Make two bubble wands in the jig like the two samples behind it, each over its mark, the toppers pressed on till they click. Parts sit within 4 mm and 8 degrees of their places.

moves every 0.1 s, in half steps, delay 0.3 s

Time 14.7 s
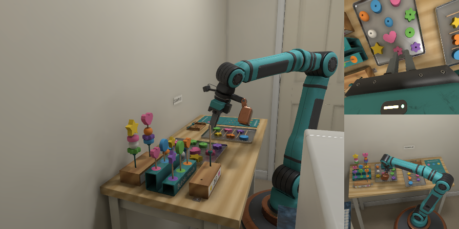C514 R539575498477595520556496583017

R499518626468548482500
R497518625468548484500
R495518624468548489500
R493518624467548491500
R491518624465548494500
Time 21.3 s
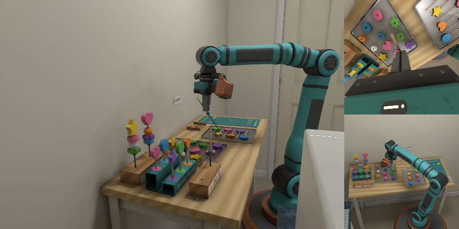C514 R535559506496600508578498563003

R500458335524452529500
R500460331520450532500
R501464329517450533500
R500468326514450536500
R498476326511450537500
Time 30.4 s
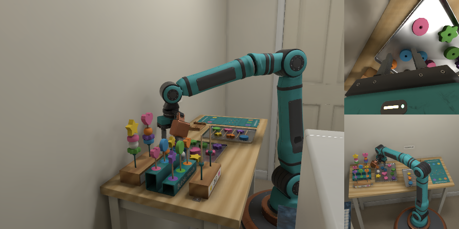C514 R494595504497600506588500547051

R504526500498502499500
R503520499
R502512501
hold
hold
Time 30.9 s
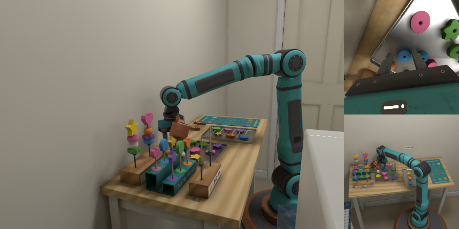C514 R496600503500600500590500544051

hold
R502498501500500500497
R502498501500500500496
hold
R502496501500500500497
hold
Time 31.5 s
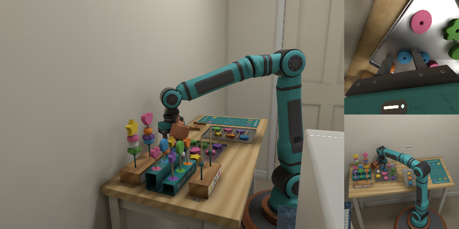C514 R496602503500600500590500544049

R502496501500500500497
hold
R502498501500500500497
hold
R502498501500500500497
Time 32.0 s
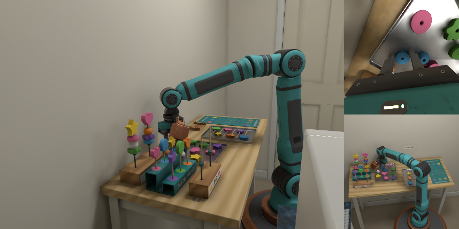C514 R496602503500600500590500544041

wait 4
R502474501
R504444497
R511404487499504502500
R521374470499506502500
R532364447500508500500
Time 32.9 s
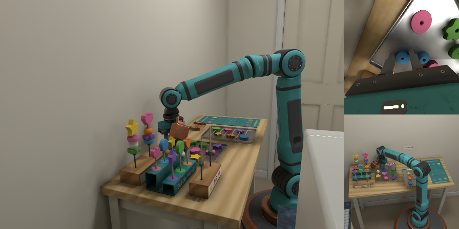C514 R496601503501600500590499544038

R543366425500508500500
R553378405500508500500
R560388394500510500500
R568402384500510500500
R570412378498510499500
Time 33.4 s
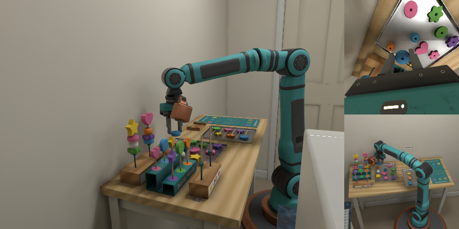C514 R500578495500600500591500540038

R573422373498510499500
R574426369498508499500
R576434366498508499500
R577440364498508499500
R578446362498510499500
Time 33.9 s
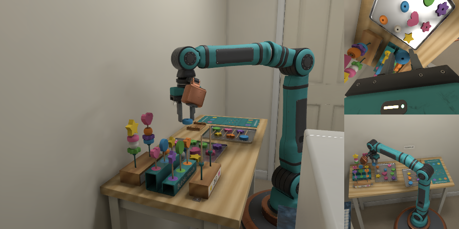C514 R512560472500600500594500534038

R576452366500510500500
R566462387500508500500
R550472415
R531484450498504499500
R517492475
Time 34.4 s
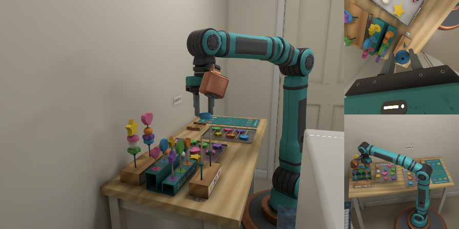C514 R526549445500600501596500528038

hold
hold
hold
hold
R498510513498498499500
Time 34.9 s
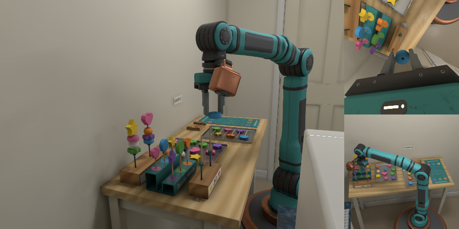C514 R531547436500600500596500526038

R495522524496498500500
R491534536
R491536538494500499500
R492532534
R494526526
R498518519
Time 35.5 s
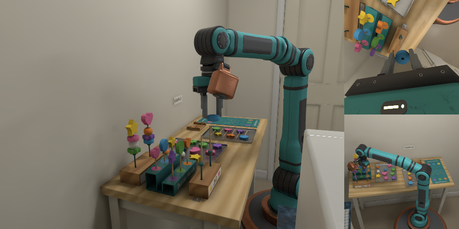C514 R530550440500600498596500527038

R499514511
R502514505
R501516503
R502536501
R502558501500500500508
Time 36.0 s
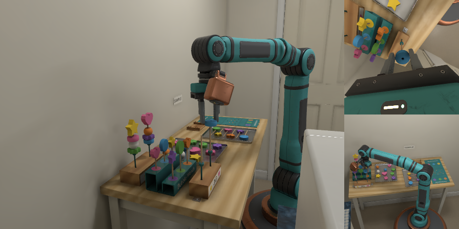C514 R528555444501600497596500527038

R502576501
R502582501
R504576502
R504572502
R504558500
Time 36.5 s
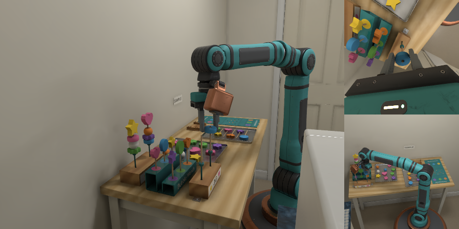C514 R528564444501600497596500527038

R504540502
R502520501
R502510501500500500514
R502502501
hold
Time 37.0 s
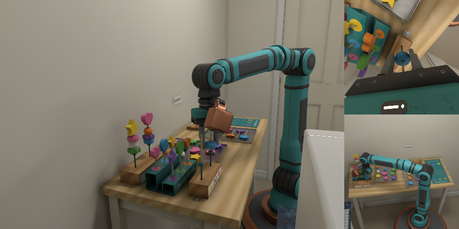C514 R528576444501600497596500527038

hold
hold
hold
R502474501
R503448504500504500500
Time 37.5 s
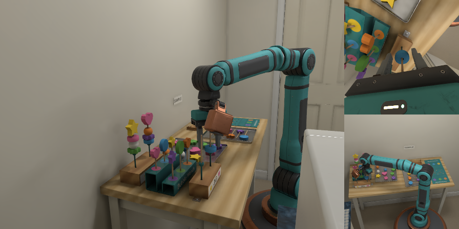C514 R528577444501600497596500527052

R506414516500522500500
R512396535500542500497
R520412570500558500500
R531446602502566501497
R535492624502570501500
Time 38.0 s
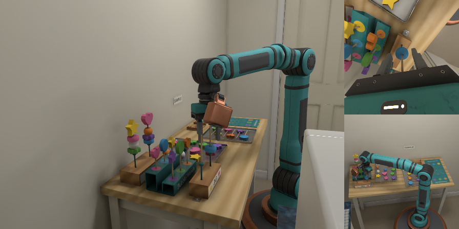C514 R528570444501600497598500522052

R538526632502570501500
R539550630502570501500
R538564627503570499500
R538572623503572499500
R535578621503572499500
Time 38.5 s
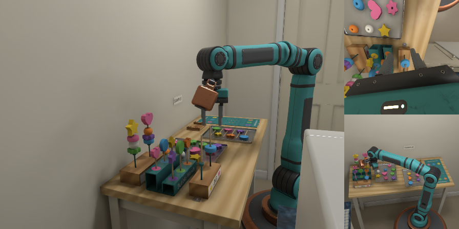C514 R534564464500600497598500478046

R534582619503572499500
R534586617503570499500
R534588614503570499500
R532588609503568499500
R527574591503558499500
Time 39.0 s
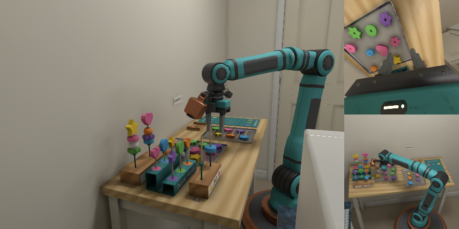C514 R541578487500600498576499435046

R520556568503544499500
R514534540502526501500
hold
hold
hold
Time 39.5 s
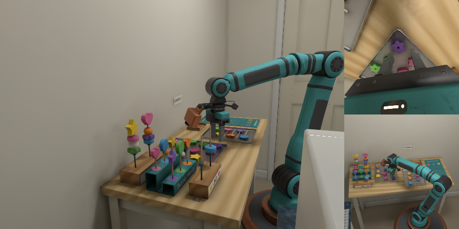C514 R546593505500600499545499411046

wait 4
R501498498
hold
hold
R502508501
R502520501
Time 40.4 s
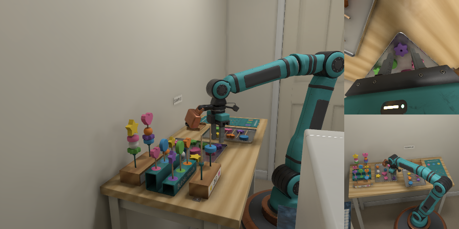C514 R547595507500600499542499409046

R502532501
R502536501
R502532501
R502520501502500501500
R502510501
hold
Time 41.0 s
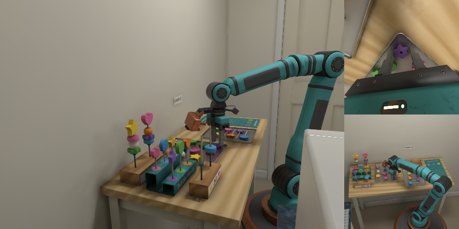C514 R547599507500600499542499409046

hold
R503500499500500500497
R503498499500500500496
hold
R502498501500500500497
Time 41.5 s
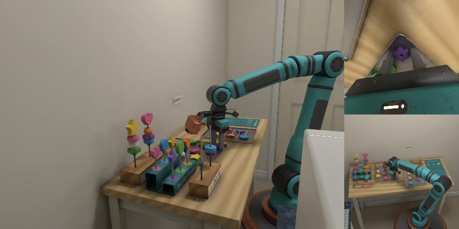C514 R547601507500600500542500409046

hold
R502498501500500500497
hold
hold
hold
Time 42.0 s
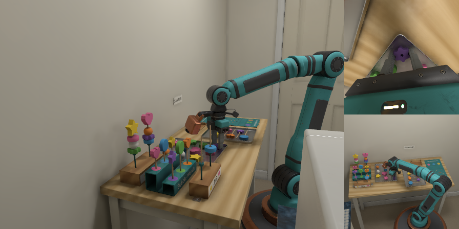C514 R547602507500600500542500409039

hold
R500474496500504500500
R498450486500512500500
R488422456500530500500
R477406424500552500500
R468398396500566500500
R464396382500574500500
R465396376500578500500
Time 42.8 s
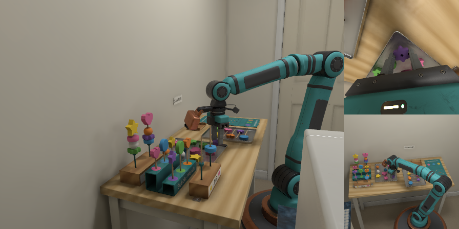C514 R546594504500600500534500406038

R463398375499578502500
R464400373497578501500
R464400373497578501500
R464400373498578499500
R464402373500580500500
